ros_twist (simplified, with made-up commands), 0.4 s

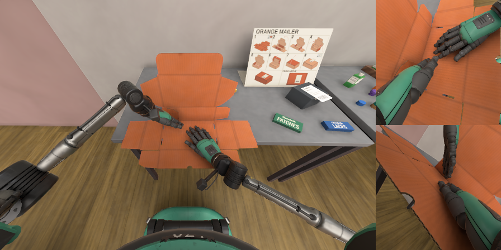R 408 -48 728, 36 18 -92, 80 45 40, 30, tips 56 104 74, 27 144 96, 4 154 101, -18 148 92, -40 122 85. L 438 107 815, -29 15 -95, -62 72 30, 28, tips 55 -104 74, 27 -144 97, 5 -151 106, -17 -142 101, -40 -123 85. Base. Head 0 43. Camera 148 -1 1255, 61 0 -79, 0 -100 0

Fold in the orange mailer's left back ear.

right_twist: {linear: {x: 0.000, y: 0.000, z: 0.000}, angular: {x: 0.00, y: 0.00, z: 0.00}}
right_gripper: {position: 0.015}
right_thumb: {thumb_x: 0.000, thumb_y: 0.000, thumb_z: 0.000}
right_index: {index_x: -0.001, index_y: -0.002, index_z: 0.001}
right_middle: {middle_x: 0.000, middle_y: 0.000, middle_z: 0.000}
right_ring: {ring_x: 0.002, ring_y: -0.004, ring_z: 0.008}
right_little: {little_x: 0.000, little_y: 0.000, little_z: 0.000}
left_twist: {linear: {x: 0.000, y: 0.000, z: 0.000}, angular: {x: 0.00, y: 0.00, z: 0.00}}
left_gripper: {position: 0.028}
left_thumb: {thumb_x: 0.000, thumb_y: 0.000, thumb_z: 0.000}
left_index: {index_x: 0.000, index_y: 0.000, index_z: 0.000}
left_middle: {middle_x: 0.000, middle_y: 0.004, middle_z: 0.007}
left_ring: {ring_x: 0.001, ring_y: -0.001, ring_z: -0.003}
left_little: {little_x: 0.000, little_y: 0.002, little_z: 0.001}
cmd_vel: {linear: {x: 0.000, y: 0.000}, angular: {z: 0.000}}
head: {pan: 0.00, tilt: 0.00}
